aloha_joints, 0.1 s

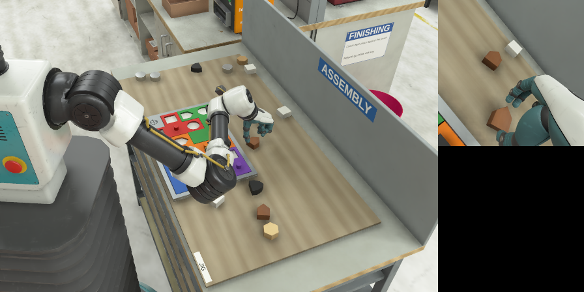R joints -3 45 95 18 -69 54, 410 -534 54, -4 4 -100, 70 -72 -5, 47, tips 14 16 124, 24 78 125, 6 78 126, -10 40 66, -22 39 59. Torso joints 449. Base. Camera -692 -485 1021, 73 5 -68, 6 -100 0
[-0.058, 0.789, 1.661, 0.310, -1.204, 0.950, 0.49, 0.014, 0.016, 0.124, 0.024, 0.078, 0.125, 0.006, 0.078, 0.126, -0.010, 0.040, 0.066, -0.022, 0.039, 0.059, 0.449, 0.000, 0.000, 0.000]

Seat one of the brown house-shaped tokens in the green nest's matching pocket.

[-0.089, 0.785, 1.684, 0.251, -1.174, 0.988, 0.48, 0.015, 0.016, 0.124, 0.023, 0.078, 0.125, 0.006, 0.078, 0.126, -0.010, 0.041, 0.066, -0.022, 0.040, 0.059, 0.449, 0.000, 0.000, 0.000]
